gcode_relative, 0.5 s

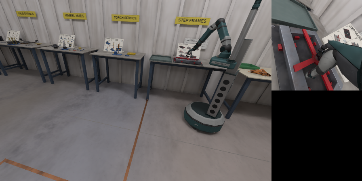R 546 -195 955, -1 0 -100, 91 -40 -1, 57, tips 16 -3 124, 18 94 126, 6 44 74. Base. Camera -208 1831 1313, 61 -63 -48, -70 -71 5

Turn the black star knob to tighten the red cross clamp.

G91 G1 X1.3 Y-24.8 Z-0.8 A-0.1 B0.1 C-2.3 S60.6
M100 (index) -2.7 1.6 -0.8
